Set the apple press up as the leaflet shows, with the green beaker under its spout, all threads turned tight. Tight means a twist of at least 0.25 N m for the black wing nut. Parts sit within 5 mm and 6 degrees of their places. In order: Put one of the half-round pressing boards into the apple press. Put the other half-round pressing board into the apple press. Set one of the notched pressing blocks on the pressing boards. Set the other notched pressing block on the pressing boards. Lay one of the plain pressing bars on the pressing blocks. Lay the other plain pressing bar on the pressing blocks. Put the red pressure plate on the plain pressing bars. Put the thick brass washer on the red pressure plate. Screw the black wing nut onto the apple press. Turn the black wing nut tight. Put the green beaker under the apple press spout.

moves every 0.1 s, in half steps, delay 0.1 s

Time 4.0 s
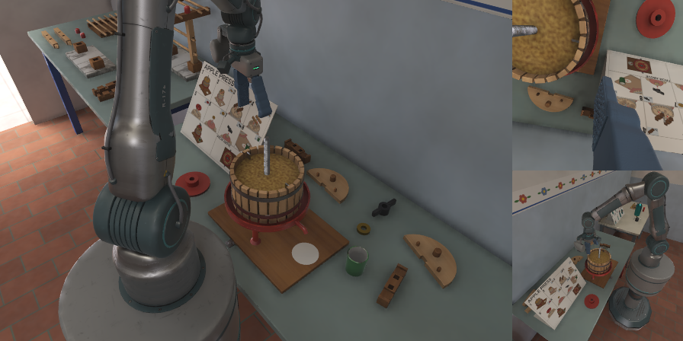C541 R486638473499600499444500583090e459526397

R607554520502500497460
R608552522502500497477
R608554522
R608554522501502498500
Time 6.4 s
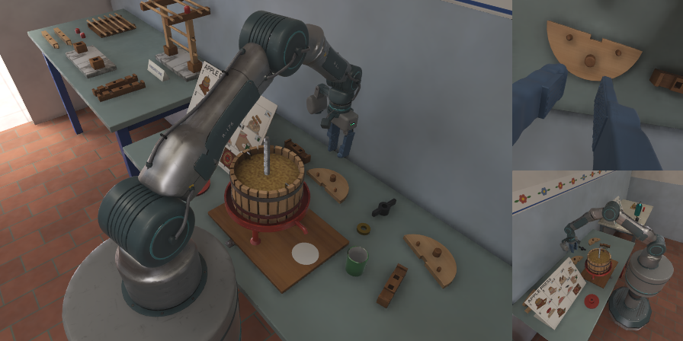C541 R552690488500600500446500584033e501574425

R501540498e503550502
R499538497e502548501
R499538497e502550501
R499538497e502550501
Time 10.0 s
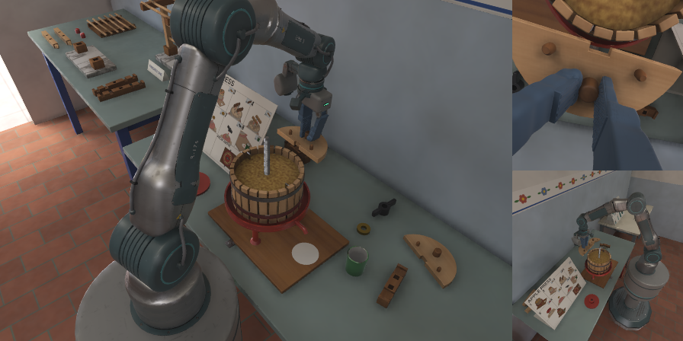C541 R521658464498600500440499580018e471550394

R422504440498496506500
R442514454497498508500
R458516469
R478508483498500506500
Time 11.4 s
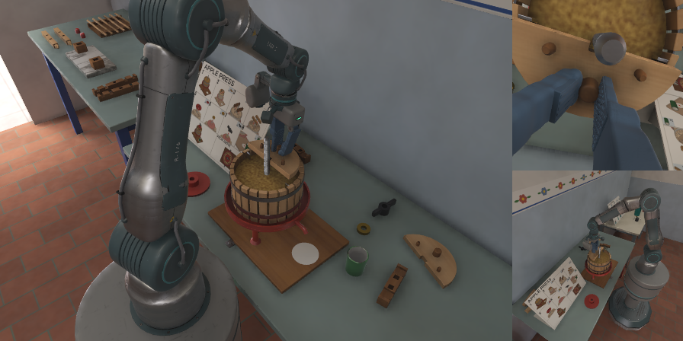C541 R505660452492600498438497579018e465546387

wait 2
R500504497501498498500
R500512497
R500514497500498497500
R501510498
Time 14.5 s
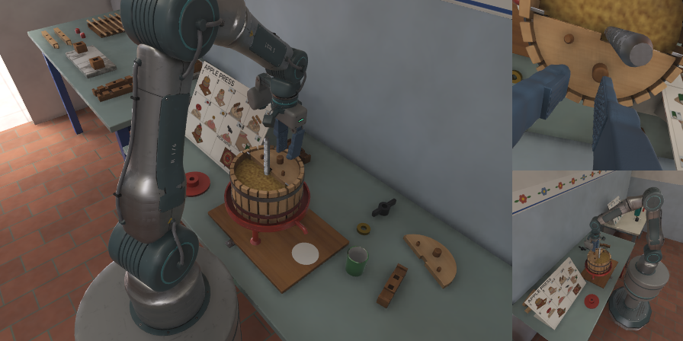C541 R511659450499600502439498579030e464544384

R610514456498510499500
R608524456498510499500
R606532456498510499500
R604540456498510499503
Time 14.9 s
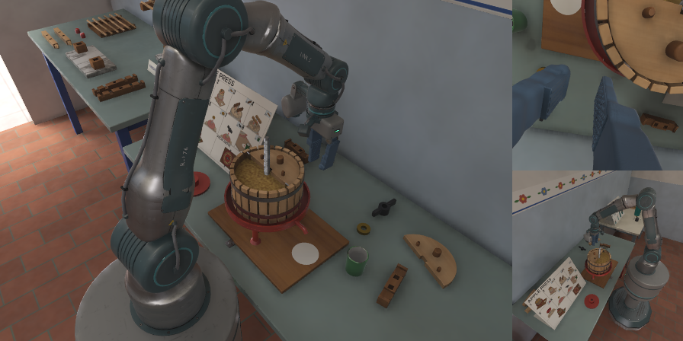C541 R533663442499600502444497583030e474547385

R604544457499510497500
R604548458499510497500
R603550460499510497500
R601550460499508497500
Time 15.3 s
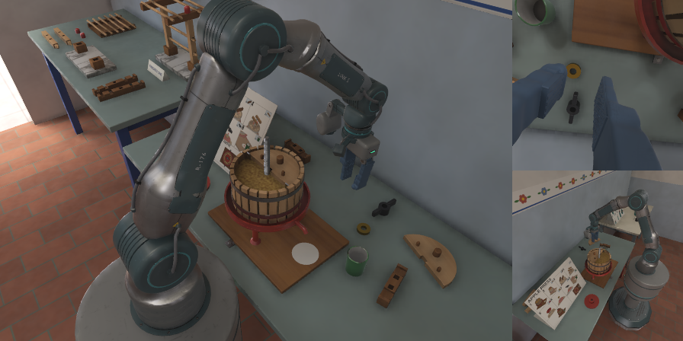C541 R554672434499600502450498587033e488554387

R602550459499508497500
R601550458499510497500
R602550459499510497500
R602550460499510497500
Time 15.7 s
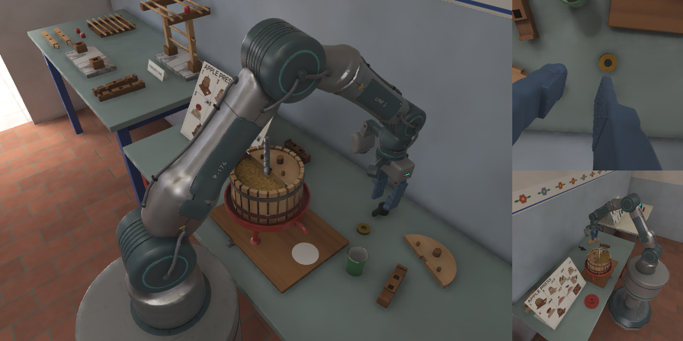C541 R577684425499600501456498590033e507566388

R602550461499508497500
R600550461499508497500
R601548462499508497500
R598550462499510497500
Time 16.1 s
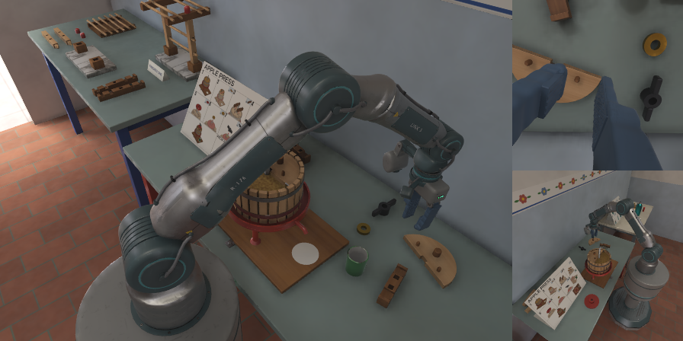C541 R598694417499600501462499592033e522581386

R595552464499510497500
R577550470499508497500
R550544481
R522530491
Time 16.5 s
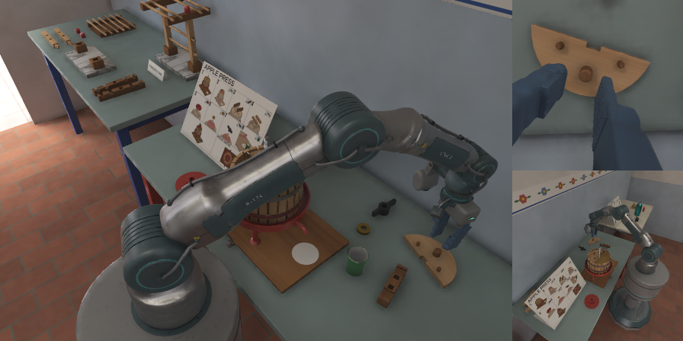C541 R613703411499600501467499594033e531594385

R507514498
hold
hold
hold
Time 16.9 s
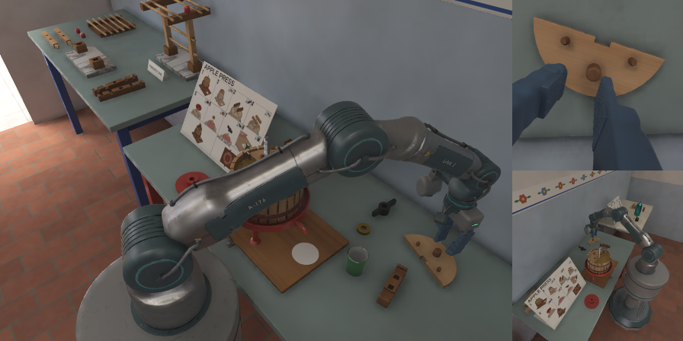C541 R615706410500600500467500594033e533599384

hold
hold
R497496503
hold
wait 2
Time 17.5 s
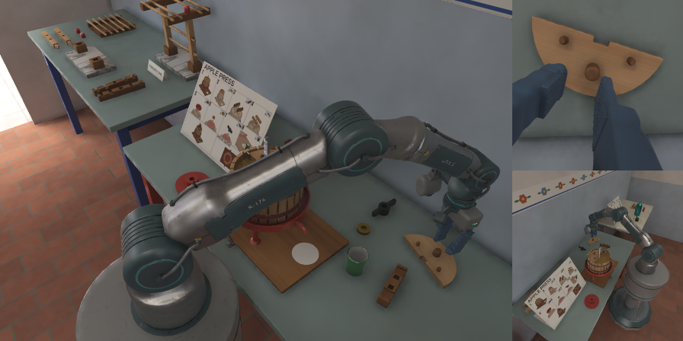C541 R615706411500600500467500594033e533599385

R494516504
R491534507500502500500
R491552507
R496550505
R496540499
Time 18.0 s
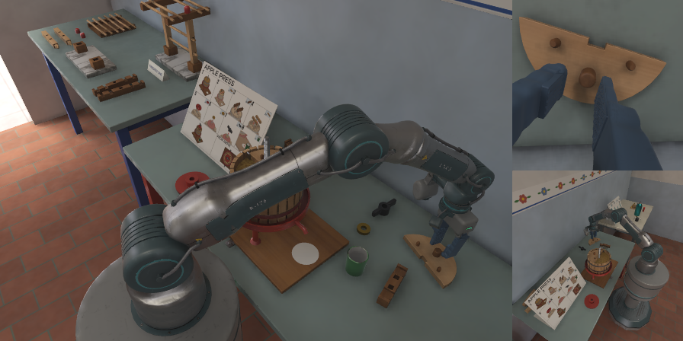C541 R614714412500600500468500595033e535604386

R499522496498500499467
hold
R498500499
hold
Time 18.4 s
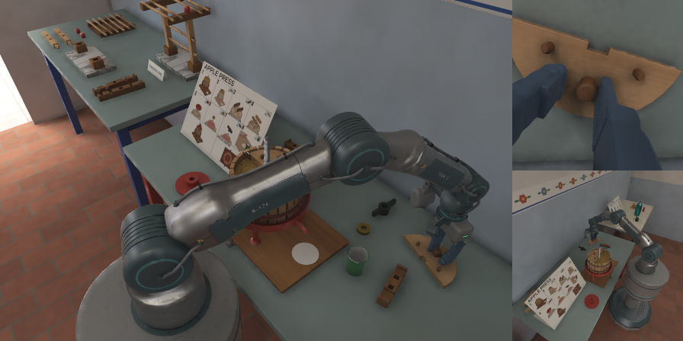C541 R614719411500600499468500595033e536606386

hold
hold
R498496499
R496480499
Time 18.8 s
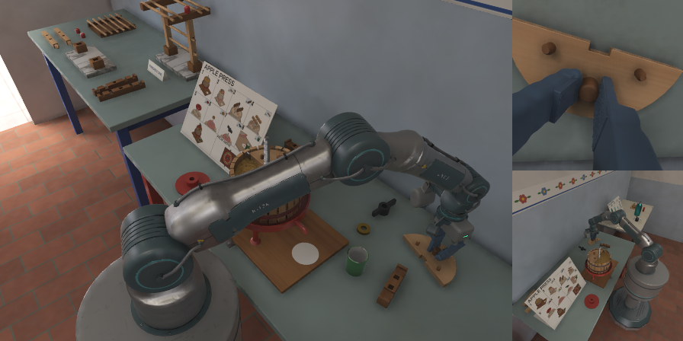C541 R614719411500600500468500595018e536606386

R494458500501496498500
R475434504501482498500
R450420508500464500500
R426418511500446500500
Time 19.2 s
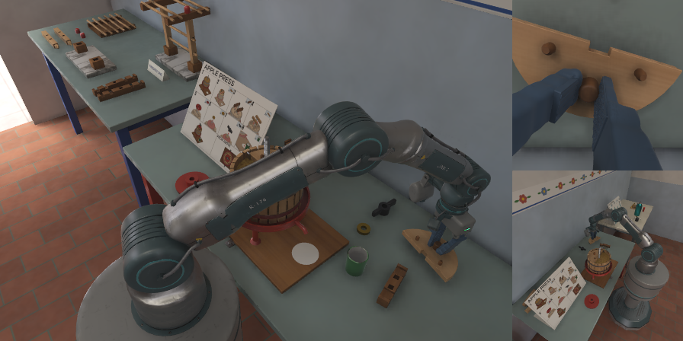C541 R611710412501600500460500592018e533600385

R413422513500436500500
R407428512497430501500
R405430513497430500500
R405430514499430501500
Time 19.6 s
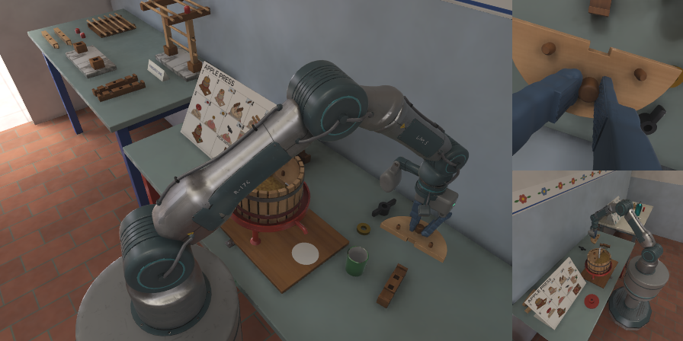C541 R592694414502600500420501560018e518576385

R404428512498428501500
R406428513498428501500
R406428513498428501500
R406430513498430501500
